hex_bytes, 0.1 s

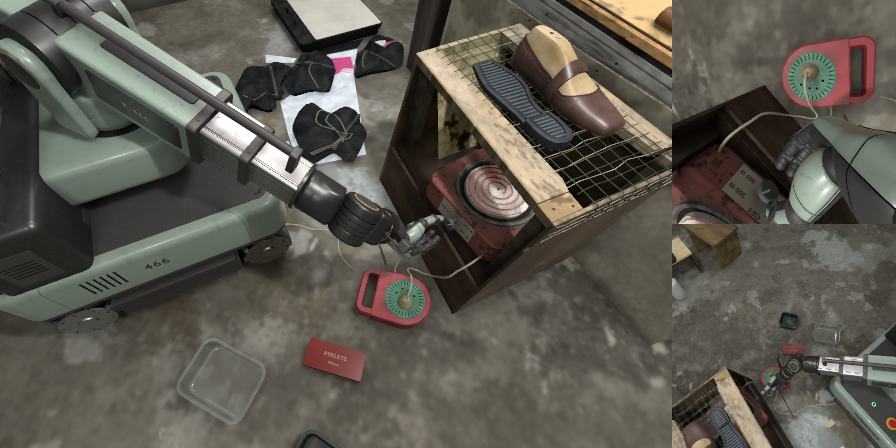R 204 618 355, 86 16 48, -6 98 -21, 36, tips 15 21 124, 24 73 125, 6 72 125, -10 41 65. Camera 825, -1 86 51, 100 1 0

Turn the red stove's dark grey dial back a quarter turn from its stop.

8157A272B7917EC8009F4800800800800800800800800800800800800
